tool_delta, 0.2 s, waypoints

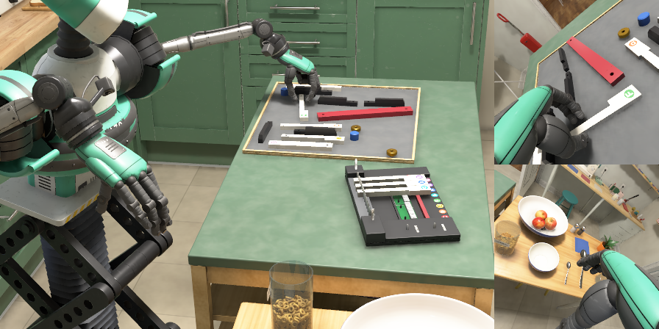R -207 645 1098, 1 100 0, 89 -1 -45, 96, tips 15 -12 123, 21 106 124, 4 106 125, -13 107 122, -28 104 102. L 112 883 2105, 0 100 0, -100 0 5, 22, tips 15 -29 125, 23 -65 125, 6 -65 126, -10 -40 66, -22 -40 59. Base. Camera 915, -2 46 89, 100 4 0

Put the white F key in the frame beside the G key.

R500500500t500500500 L500500508500500500499t500500500i500500500m500500500r500500500l500500500 B500500500
